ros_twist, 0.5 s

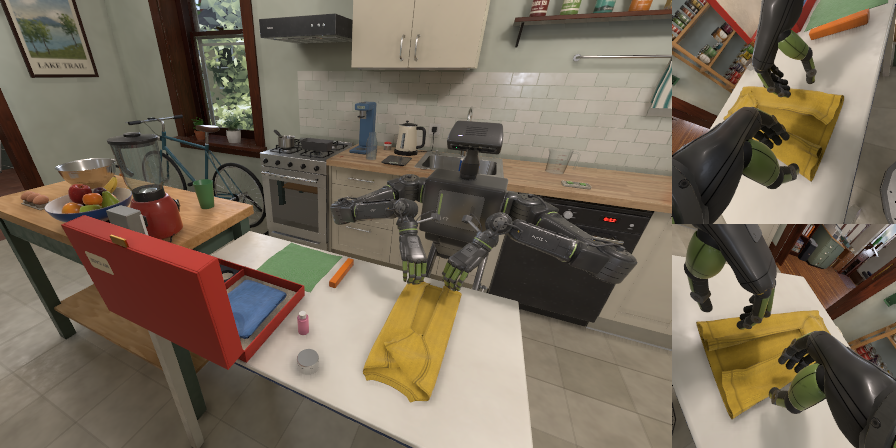R 431 -54 874, 1 1 -100, 79 62 1, 38, tips 15 20 124, 21 73 125, 4 73 125, -12 74 121, -28 76 109. L 386 67 871, 0 -1 -100, -81 59 -1, 38, tips 15 -20 124, 21 -73 125, 4 -73 125, -13 -74 122, -28 -76 109. Base. Camera 1257 132 1469, -77 -45 -45, -51 86 1

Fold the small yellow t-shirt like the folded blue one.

right_twist: {linear: {x: -0.068, y: 0.004, z: -0.039}, angular: {x: 0.00, y: -0.01, z: -0.10}}
right_gripper: {position: 0.038}
right_thumb: {thumb_x: 0.000, thumb_y: 0.000, thumb_z: 0.000}
right_index: {index_x: 0.000, index_y: 0.000, index_z: 0.000}
right_middle: {middle_x: 0.000, middle_y: 0.000, middle_z: 0.000}
right_ring: {ring_x: 0.000, ring_y: 0.000, ring_z: 0.000}
right_little: {little_x: 0.000, little_y: 0.000, little_z: 0.000}
left_twist: {linear: {x: 0.000, y: -0.001, z: -0.037}, angular: {x: 0.01, y: -0.01, z: 0.10}}
left_gripper: {position: 0.038}
left_thumb: {thumb_x: 0.000, thumb_y: 0.000, thumb_z: 0.000}
left_index: {index_x: 0.000, index_y: 0.000, index_z: 0.000}
left_middle: {middle_x: 0.000, middle_y: 0.000, middle_z: 0.000}
left_ring: {ring_x: 0.000, ring_y: 0.000, ring_z: 0.000}
left_little: {little_x: 0.000, little_y: 0.000, little_z: 0.000}
cmd_vel: {linear: {x: 0.000, y: 0.000}, angular: {z: 0.000}}
